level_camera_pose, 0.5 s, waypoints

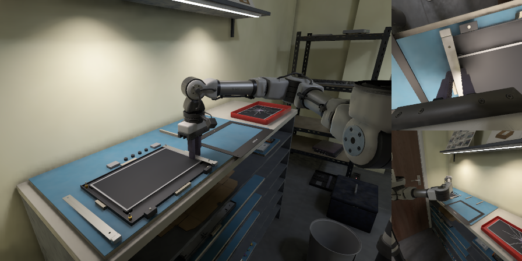R -10 342 663, 0 100 0, -62 -1 -78, 19. Base. Camera 376, -1 36 93, 100 2 0
R497585416500600500438499422019 B500500500

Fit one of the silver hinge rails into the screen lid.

R497586416500600500438500421030
